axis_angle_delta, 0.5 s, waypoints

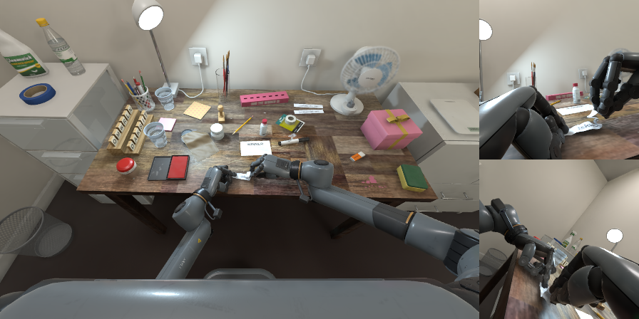R 475 -54 38, 19 59 -79, 25 75 62, 0, tips 16 40 125, 24 49 124, 6 50 126, -13 42 61. L 487 27 5, 45 -63 -63, -83 -4 -56, 0, tips 24 -44 81, 24 -50 125, 6 -44 75, -13 -40 67. Base. Head 0 55. Camera 120 -1 633, 58 0 -82, 0 -100 0

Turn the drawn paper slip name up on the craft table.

right position: -0.1 -2.0 0.0; rotation: 0.02 -0.09 1.00 1.0; thumb: 0.1 1.1 -0.4; index: -0.1 -0.2 -0.1; middle: 0.0 -0.4 -0.2; ring: 0.0 0.0 -0.1
left position: -0.2 0.4 -1.0; rotation: 0.68 0.71 0.20 1.5; thumb: 0.0 0.1 -0.1; index: -0.2 2.1 -1.0; middle: 0.0 0.0 0.0; ring: 0.0 0.0 0.0
base: 0.0 0.0 0.0
